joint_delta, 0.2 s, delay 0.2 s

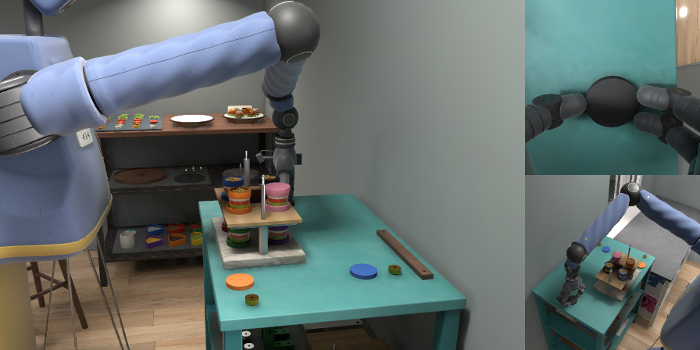R joints 108 -2 -111 97 -64 14 109, 665 235 9, 1 5 -100, 17 98 5, 51, tips 0 -39 162, 15 34 160, -15 34 161. Torso joints 615. Base. Camera 454 -1282 530, 9 96 -27, 100 -9 0

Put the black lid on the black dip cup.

R496502500499504498498484t500512500i500492498m500492497 B500500500
